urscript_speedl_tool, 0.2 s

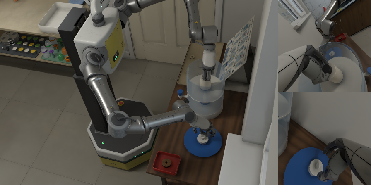R 147 1531 960, 2 100 -1, 95 -2 -32, 65, tips 12 10 134, 25 91 135, 7 92 136, -11 44 72. L 189 1348 1208, 1 100 0, 10 0 99, 25, tips 15 -27 134, 26 -69 136, 7 -68 135, -11 -46 61. Base. Camera 2382, -10 76 64, 99 13 0

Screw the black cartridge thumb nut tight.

speedl(in_tool([0.000, 0.000, 0.000, 0.00, 0.00, 0.00]), a=5) # right
rq_move(94) # right
set_thumb([0.000, 0.000, 0.000]) # right
set_index([0.000, 0.000, 0.000]) # right
set_middle([0.000, 0.000, 0.000]) # right
set_ring([0.000, 0.000, 0.000]) # right
speedl(in_tool([-0.002, 0.004, -0.004, 0.01, -0.02, 1.93]), a=5) # left
rq_move(232) # left
set_thumb([0.000, 0.000, 0.000]) # left
set_index([0.003, 0.006, -0.003]) # left
set_middle([0.000, 0.000, 0.000]) # left
set_ring([0.000, 0.000, 0.000]) # left
set_base([0.000, 0.000, 0.00])
